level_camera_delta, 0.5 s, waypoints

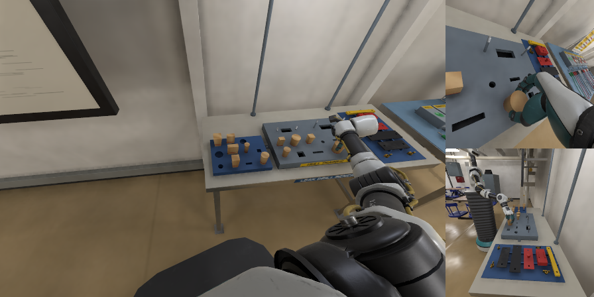R 571 613 558, 0 100 -2, 63 1 78, 43, tips 16 16 125, 24 74 125, 6 74 125, -10 43 56, -22 42 51. Base. Head -23 49. Camera 672, 0 75 66, 100 0 0

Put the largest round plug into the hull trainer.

R500502500500500500524t499490500i500513500m500512500r500499504l501498505 B500500500 E501500
